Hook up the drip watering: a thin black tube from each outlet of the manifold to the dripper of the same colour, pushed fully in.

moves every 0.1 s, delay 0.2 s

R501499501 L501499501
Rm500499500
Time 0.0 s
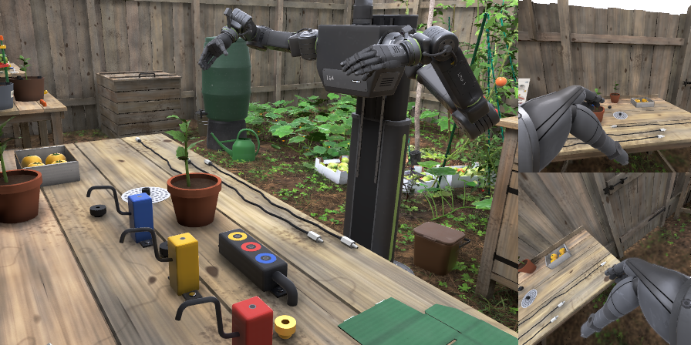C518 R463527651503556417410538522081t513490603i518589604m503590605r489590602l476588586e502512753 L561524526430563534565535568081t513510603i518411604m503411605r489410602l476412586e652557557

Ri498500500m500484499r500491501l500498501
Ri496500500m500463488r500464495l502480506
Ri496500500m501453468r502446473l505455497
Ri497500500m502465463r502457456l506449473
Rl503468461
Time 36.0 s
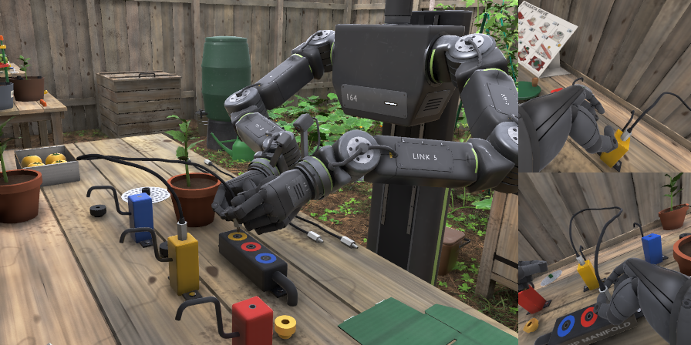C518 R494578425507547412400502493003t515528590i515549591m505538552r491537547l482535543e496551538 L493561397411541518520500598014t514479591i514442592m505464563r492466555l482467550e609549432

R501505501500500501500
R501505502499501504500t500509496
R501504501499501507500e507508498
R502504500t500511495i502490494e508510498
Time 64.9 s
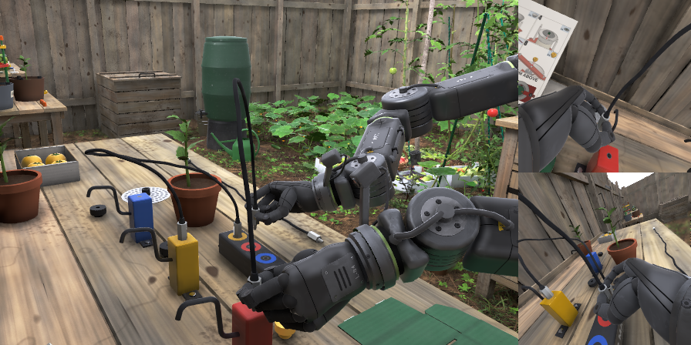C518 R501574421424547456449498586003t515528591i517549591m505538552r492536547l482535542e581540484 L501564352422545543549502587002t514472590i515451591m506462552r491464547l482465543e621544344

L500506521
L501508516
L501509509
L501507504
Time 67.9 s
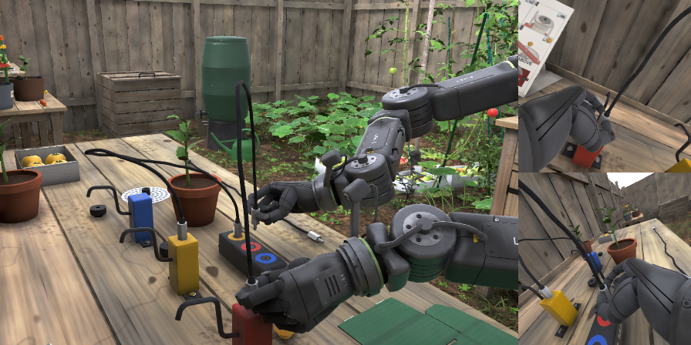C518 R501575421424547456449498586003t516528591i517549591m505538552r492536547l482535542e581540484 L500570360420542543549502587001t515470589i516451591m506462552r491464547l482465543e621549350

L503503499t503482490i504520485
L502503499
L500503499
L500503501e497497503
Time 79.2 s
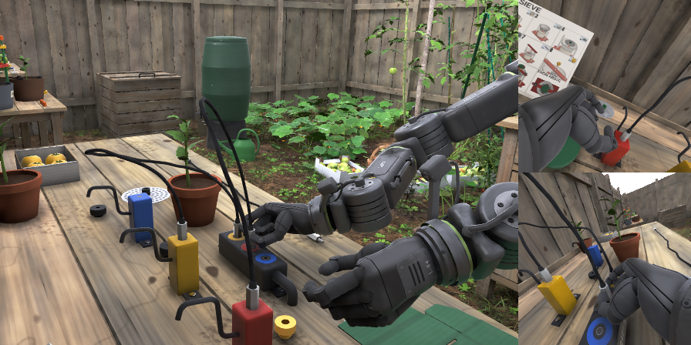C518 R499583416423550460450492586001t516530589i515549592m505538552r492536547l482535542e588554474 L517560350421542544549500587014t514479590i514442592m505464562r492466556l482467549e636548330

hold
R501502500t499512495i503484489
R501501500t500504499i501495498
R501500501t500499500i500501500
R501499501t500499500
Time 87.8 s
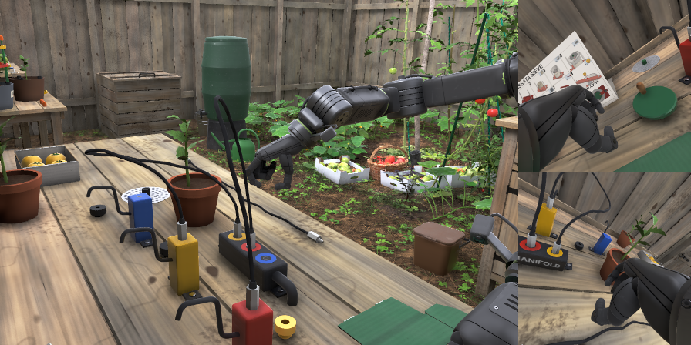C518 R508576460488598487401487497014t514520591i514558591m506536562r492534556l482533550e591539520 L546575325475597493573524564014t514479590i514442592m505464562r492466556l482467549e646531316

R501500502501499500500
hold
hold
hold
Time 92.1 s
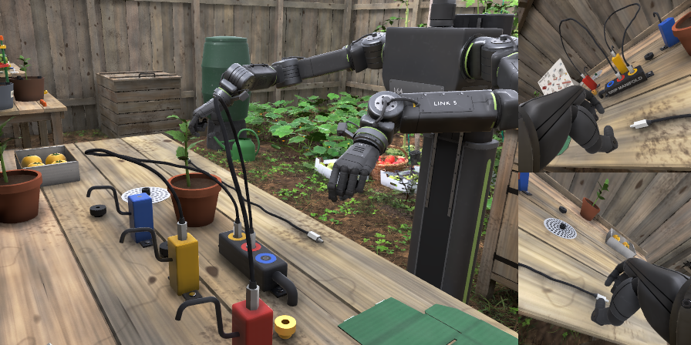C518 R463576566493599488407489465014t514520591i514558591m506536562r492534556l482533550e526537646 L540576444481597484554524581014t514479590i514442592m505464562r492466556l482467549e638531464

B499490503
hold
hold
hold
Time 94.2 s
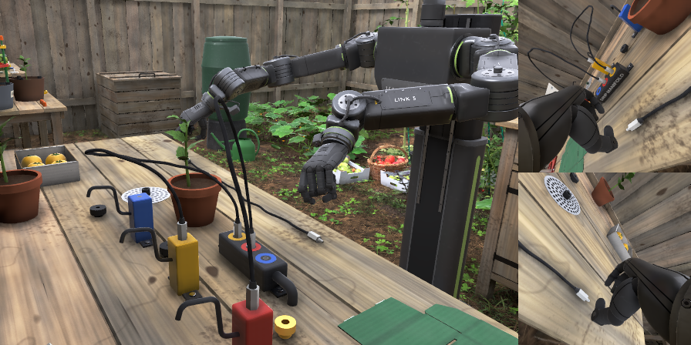C518 R453580569480595524413494452014t514520591i514558591m506536562r492534556l482533550e520536636 L532578445511593465574515565014t514479590i514442592m505464562r492466556l482467549e620529476

R499504498515497505500 L498508502494507485500
R501504499512498504500 L499507502495506488500
R502502500508499502500 L501505502497504492500
R502500500504499501500
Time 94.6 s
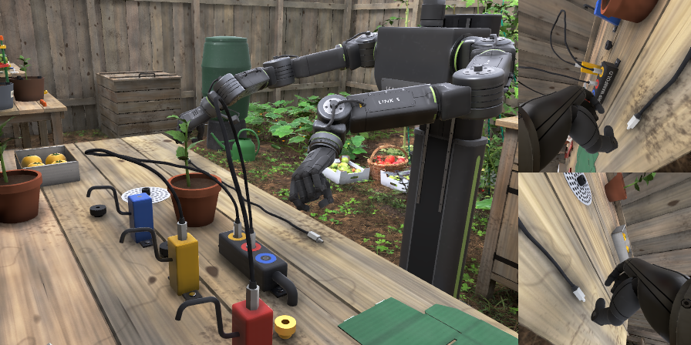C518 R451581568472587541415498447014t514520591i514558591m506536562r492534556l482533550e520536628 L530581444526586456582504557014t514479590i514442592m505464562r492466556l482467549e613529479

hold
L501499501
hold
hold
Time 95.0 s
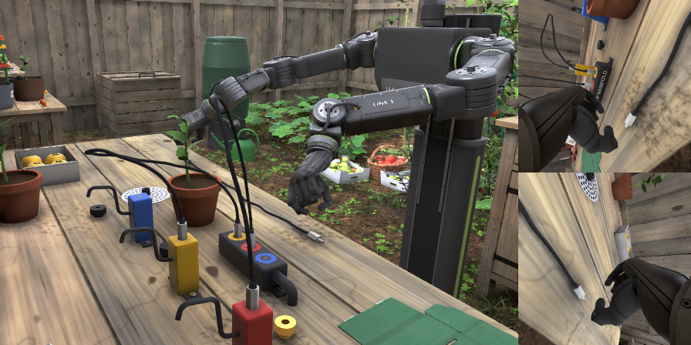C518 R451582568470583547416500446014t514520591i514558591m506536562r492534556l482533550e520536626 L530582444530583453584500554014t514479590i514442592m505464562r492466556l482467549e611529480

hold
R500511502 L501511501
R499523502 L502522502e495509505
R498533503 L502532502499500500500e495512507
R499535502e505513489 L502533501
R500529502e504510490 L501528501
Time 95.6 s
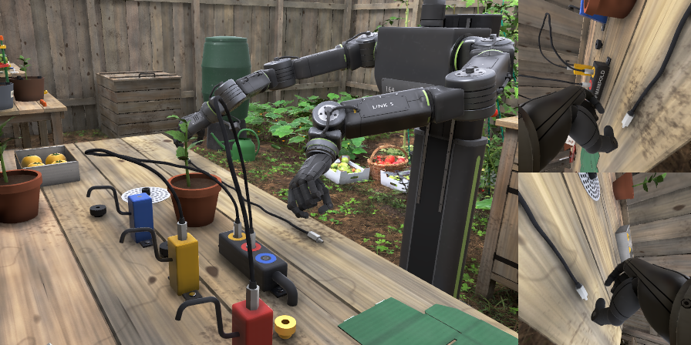C518 R451585568470583547416500446014t514520591i514558591m506536562r492534556l482533550e521537626 L530585445530583453584500554014t514479590i514442592m505464562r492466556l482467549e611530481

R501521501 L502520501
R501511501 L501511501
hold
hold
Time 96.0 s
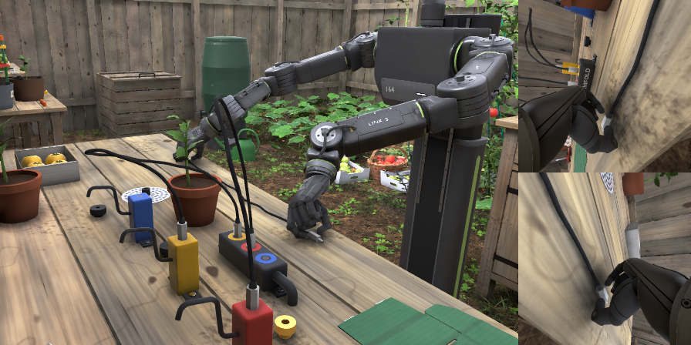C518 R450596569470583547416500446014t514520591i514558591m506536562r492534556l482533550e522541624 L530595445530583453584500554014t514479590i514442592m505464562r492466556l482467549e609534483

hold
Rt501501501i500498501 Lt501498500i501503500l501501501
Rt501504501i501496501 Lt501496500i501505500
Rt501504500 L501501501
R501503501t501504500i501495500 Li500505500
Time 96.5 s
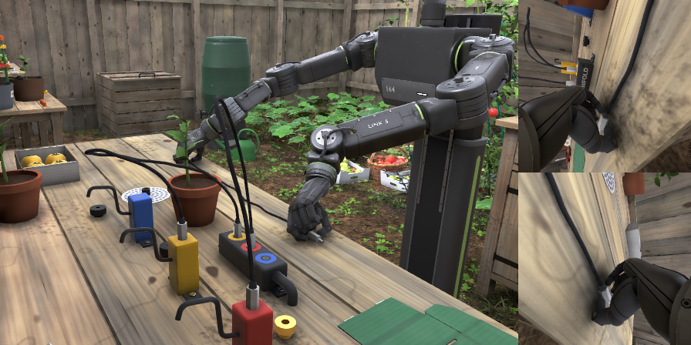C518 R450596569470583547416500446014t514521590i514558591m506536562r492534556l482533550e522541623 L531596445530583453584500554014t514479590i514442591m505464562r492466556l482467549e609535483

Ri501495500 Lt500498500i500504500
Rt501502500 Li500504500
Ri501495500 Lt500498500i500504500
Rt501502500 Lt501497500i501504500
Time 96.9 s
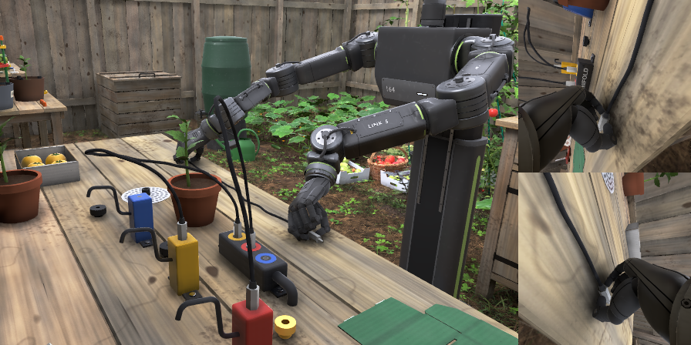C518 R450596569470583546416499446009t514525590i515555591m506536562r492534556l482533550e522541623 L531596445530583453584500554008t514475590i515446591m505464562r492466556l482468550e609535483

Rt501503500i501496500 Li501504500
Ri500496500 Lt501501500i500500501
Rt501502499i500497499 Lt501494497i501507497m500500499r500500499l500500499
Rt502510495i502490495m500500498r500500498l500500498 Lt502486492i503514492m501500498r500500497l500500498
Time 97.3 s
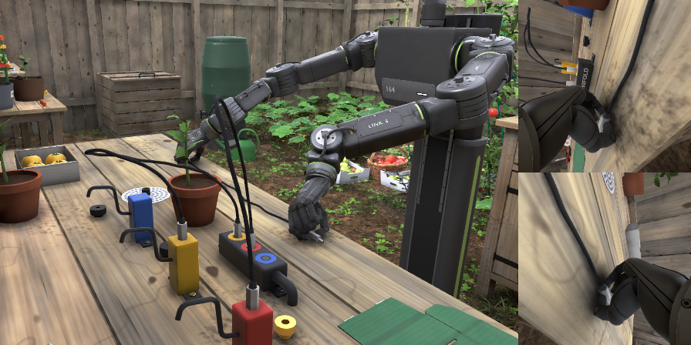C518 R450596569470583546416499446005t514527590i515552591m506536562r492534556l482533550e522541623 L531596445530583453584500554005t514473590i515448591m505464562r492466556l482468550e609535483

Rt503517490i504484490m500500497 Lt503480489i504518488m501500497
Rt503518489i504483489r500500497l501500498 Lm500500497l501500498
R502501501t503518490i504483490m500500497l501501498 Li504518489m500500497r500500498l501500498
R502497501r500500498 L501494500t502482490m500500497r500500498
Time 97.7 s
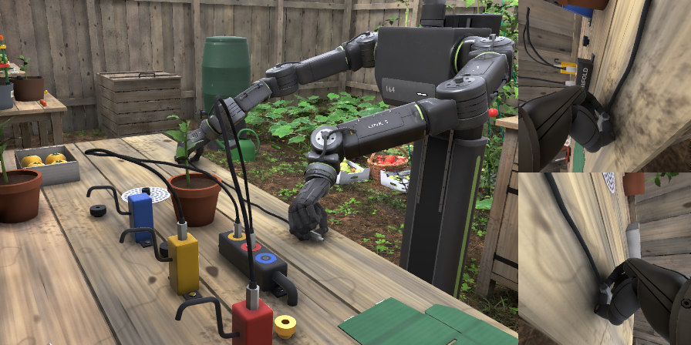C518 R450596569470583546416500446002t515529588i515550590m506536560r492534554l482533548e522541623 L531596445530583453584500554002t515471589i515451590m506464559r492466553l482467548e609535483

R501492501t502517491i504482490m500500497r500500498l500500498 L501488500r500500498l500500498
R501487501i504482489r500500498l500500498 L501483500501499502500t502484491i504516490m500500497r500500498l500500498
R501483501499501500500t502515491i504484490m500500497r500500498 L502481501502498504500t501488494i503512493r500500498
R502481501497501499500t501511494i503488493r500500498l500500498 L503478501503497507500t500493497i502508496m500500498r500500498l500500498
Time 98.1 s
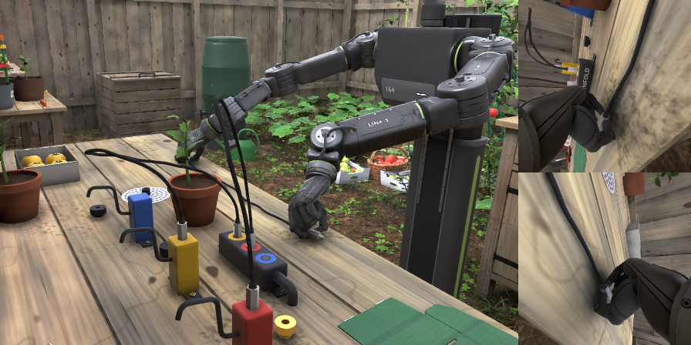C518 R450595569470583547416500446001t515530589i515550591m506537557r492534551l482534546e522541624 L530594445530583453584500554001t515471589i515451591m506464556r492466551l483467546e609534483

R502480502494502498500t500506497i501492496m500500498r500500498 L503475501505495511500m500499498r500500498l500499498
R502476502491502497500i502492496m500501498r500501498l500501498 L503472502507493514500i502508495r500499498
R503471502488503497500 L504468502508491516500m500499499
R504466503485503496500 L505466503509491517500
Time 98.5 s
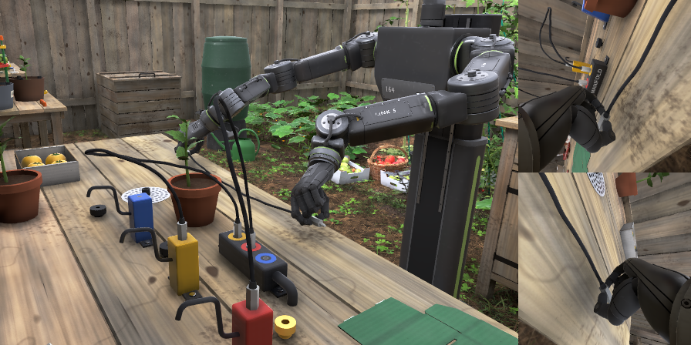C518 R450589569472586544415499447002t515529589i515549591m506537554r492534549l482534544e521539626 L531587445524587457582505558002t515472590i516451591m506463553r492467549l482467544e613531480

R505462503484504495500t501509496i501491495r500501499 L505464503509491518500
R506460503484504495500t501510496i501490495 L505463504509491518500t501491495i501509495r500499499l500499500
R506459503484504495500t501509496e497485518 L505462504509491518500
R507458503484504495500r499501499 L505462504509491518500t501492496i501508496e516491492
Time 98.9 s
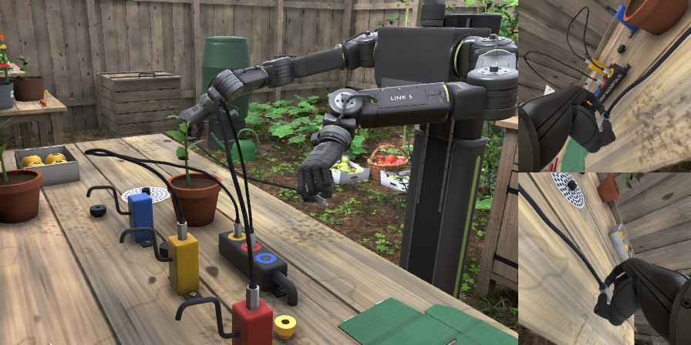C518 R452578569478593530413495451002t514528590i515549591m506538553r492535548l482535543e520536632 L531576446510594468573515567003t515472590i516451591m506463553r492466548l482466543e620529476

R507457503484503495500 L506462505509490518500r499499499e515491493
R508456503484503495500i501491495 L506461506509490518500e516489493
R508455503484503495500t501511496i501490495 L506460506509491517500e515490494
R508454503484504494500t501509496i502491495 L506459505509491517500
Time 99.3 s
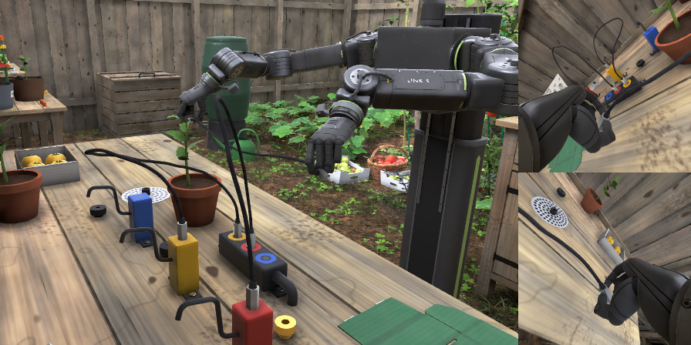C518 R454565569484598513411491456002t514528590i516549591m506538553r491536547l482535543e519531639 L532564448492597478561522576003t515472590i516451591m506463553r492464547l482465543e626526473

R508453503484504494500 L506458506509491518500
R508452503484504495500e501486512 L506458506509491518500
R509452503484504495500e500481511 L506457506509491518500
R509451503484503495500e500477511 L506455507509491518500
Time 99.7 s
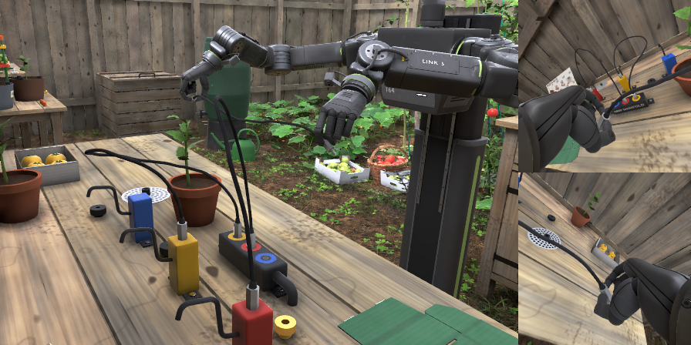C518 R456549569491599495408490462002t514528590i516549591m506538553r491536547l482535543e519527644 L533550450474596486548525584003t515472590i516451591m506463553r491464547l482465543e632523471

R509451503485503495500e500475510 L506454507509491517500
R508453503486503496500e501478508 L506453507509491517500
R508457502488503496500e502479506 L506453507508491517500e506484498
R507463502490502497500e502481505 L506457506507492515500e508479498
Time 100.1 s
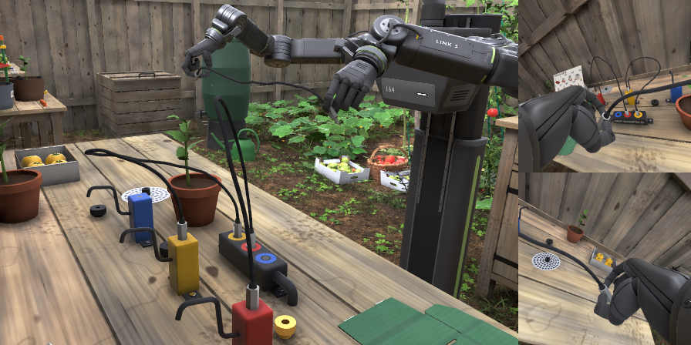C518 R459533570496597477406489468002t514528590i516549591m506538553r491536547l482535543e519520649 L534535452456589492533524591003t515472590i516451591m506463553r491464547l482465543e636520470

R506471502492502497500e501486502 L505464506506494512500e507479499
R504482501e501492501 L503477504e503486500
R502490501 L502488502
R501496500499500500500
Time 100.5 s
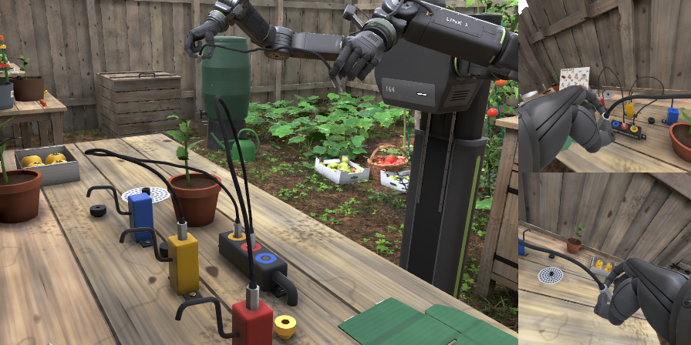C518 R461521570499594467405489472002t514528590i516549591m506538553r491536547l482535543e519513651 L535521454442581494521521595003t515472590i516451591m506463553r491464547l482465543e638514469

L501498500500500501500
hold
hold
hold
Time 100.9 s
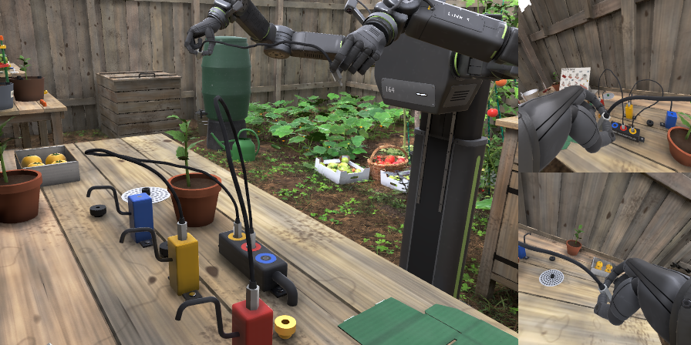C518 R461520569499594465405489472002t514528590i516549591m506538553r491536547l482535543e520512651 L535519454441581495520521596003t515472590i516451591m506463553r491464547l482465543e639512469

B502499501
B507496506
B515490513
B524485519
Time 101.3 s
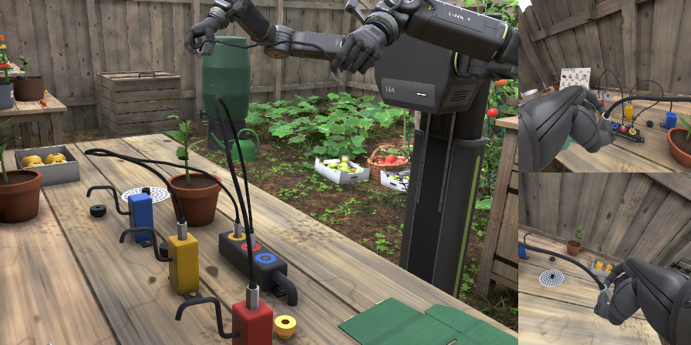C518 R461520569499594465405489472002t514528590i516549591m506538553r491536547l482535543e519512651 L536519454441580495520521596003t515472590i516451591m506463553r491464547l482465543e639512469

L497501501 B532481525
B538477530
B543474535
B548471539
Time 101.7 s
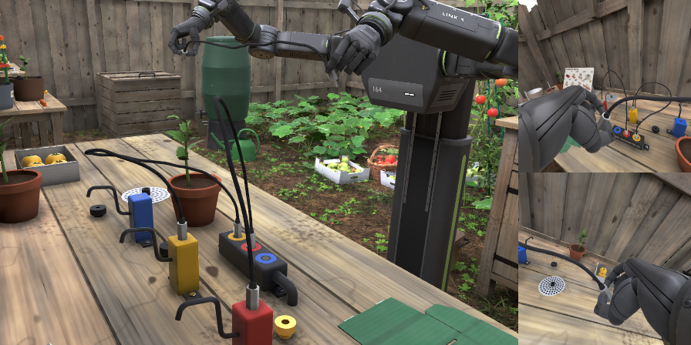C518 R450520557501594465407489466002t514528590i516549591m506538553r491536547l482535543e506512644 L532519448441580491514521597003t515472590i516451591m506463553r491464547l482465543e634512469

B552469542
B555467543
B556467544
B556467545
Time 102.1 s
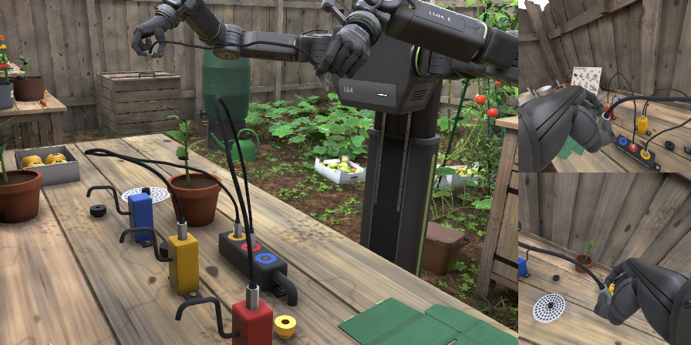C518 R432520534505594466412489455002t514528590i516549591m506538553r491536547l482535543e478512628 L526519435443580484502521598003t515472590i516451591m506463553r491464547l482465543e625512469

B555468544
B552470541
B548472538
B543474535
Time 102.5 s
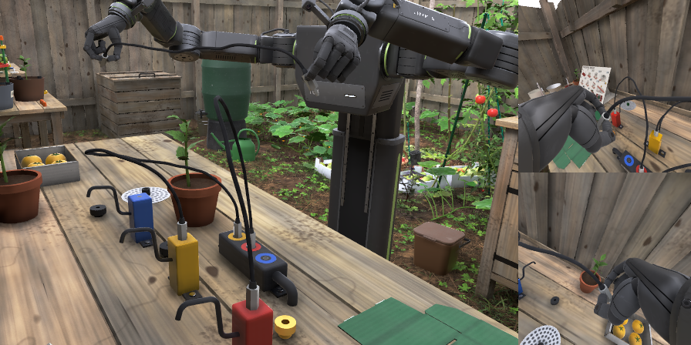C518 R414520506510594467418489443002t514528590i516549591m506538553r491536547l482535543e447512605 L520519420445580477489521597003t515472590i516451591m506463553r491464547l482465543e615512466

B537477530
B531481524
B523486518
B515491513
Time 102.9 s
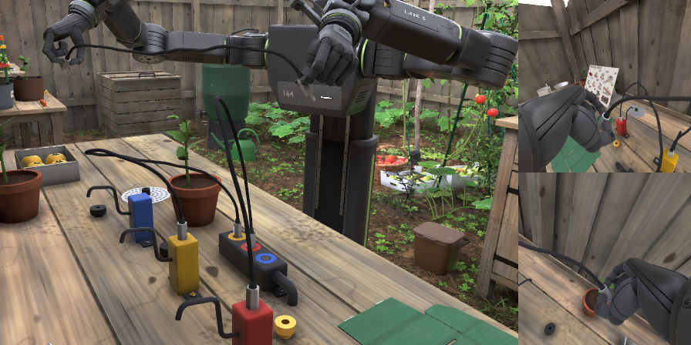C518 R403520483513594468424489436002t514528590i516549591m506538553r491536547l482535543e425512584 L518519408448580471480521596003t515472590i516451591m506463553r491464547l482465543e607512464

B507496506
hold
hold
hold
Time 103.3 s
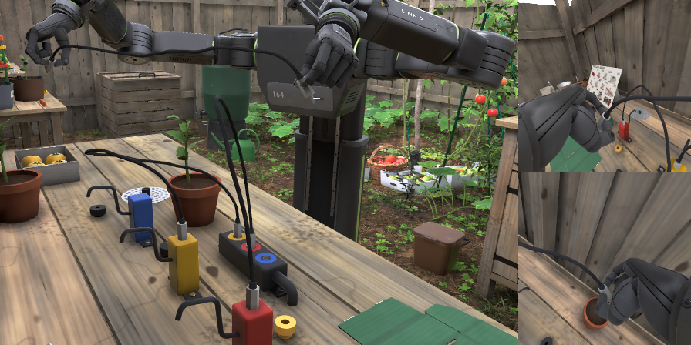C518 R401520475514594468426489433002t514528590i516549591m506538553r491536547l482535543e418512575 L517519404449580470477521595003t515472590i516451591m506463553r491464547l482465543e605512462

hold
hold
hold
hold
